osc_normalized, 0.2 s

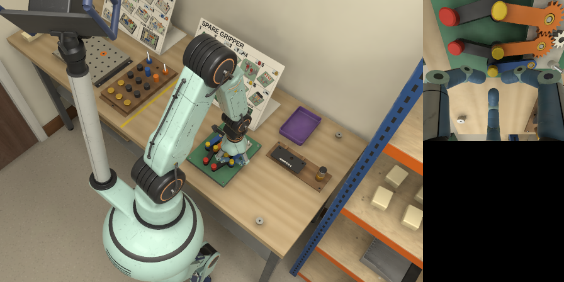R 296 -39 62, 0 0 -100, 86 -51 0, 26, tips 0 -21 132, 18 10 132, -18 10 132. Base. Camera -339 -455 1322, 43 35 -83, 64 -77 0

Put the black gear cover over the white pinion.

[0.047, -0.047, -0.006, 0.000, 0.000, 0.042, 0.09, 0.000, -0.089, 0.069, 0.102, 0.059, 0.078, -0.100, 0.060, 0.076, 0.000, 0.000, 0.000]
